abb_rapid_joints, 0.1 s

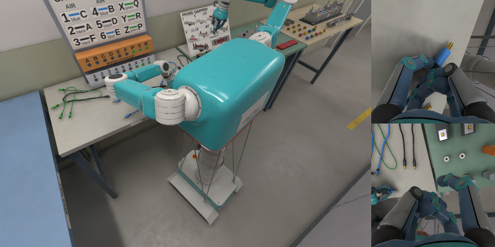R joints 81 100 -59 121 -71 86 22, 382 -383 1113, 19 7 -98, -92 -33 -20, 0, tips 0 15 97, 17 0 123, 0 -15 75, -17 0 123. L joints 75 23 -82 92 -81 58 -48, 343 -60 854, -29 -41 -87, -47 -73 50, 0, tips 0 -16 98, 7 0 120, 0 16 75, -10 0 121. Torso joints 448. Base. Camera -269 530 1597, 43 -45 -78, -71 -71 1
T_ROB_R: MoveAbsJ [81.2,100.4,-59.3,120.6,-71.1,86.0,22.3], vmax, fine, tool0;
T_ROB_R: g_MoveTo 0.0;
T_ROB_R: Set_thumb [0.0,15.3,97.4];
T_ROB_R: Set_index [16.9,0.0,123.2];
T_ROB_R: Set_middle [0.0,-15.5,74.7];
T_ROB_R: Set_ring [-16.9,0.0,123.2];
T_ROB_L: MoveAbsJ [75.1,23.2,-82.2,91.7,-81.4,57.8,-47.7], vmax, fine, tool0;
T_ROB_L: g_MoveTo 0.0;
T_ROB_L: Set_thumb [0.0,-15.6,97.9];
T_ROB_L: Set_index [6.7,0.0,120.4];
T_ROB_L: Set_middle [0.0,15.6,74.8];
T_ROB_L: Set_ring [-9.7,0.0,120.6];
Set_torso [447.7];
Set_base [0.0,0.0,0.0];

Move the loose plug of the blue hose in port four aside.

T_ROB_R: Set_thumb [0.0,23.3,85.2];
T_ROB_R: Set_index [16.2,0.0,122.6];
T_ROB_R: Set_middle [0.0,-17.2,78.7];
T_ROB_R: Set_ring [-16.2,0.0,122.6];
T_ROB_L: MoveAbsJ [75.0,20.7,-82.6,90.0,-82.1,57.4,-47.6], vmax, fine, tool0;
T_ROB_L: Set_thumb [0.0,-23.0,84.2];
T_ROB_L: Set_index [-6.6,0.0,112.2];
T_ROB_L: Set_middle [0.0,17.4,78.9];
T_ROB_L: Set_ring [3.3,0.0,113.3];
Set_base [-0.1,0.0,0.0];
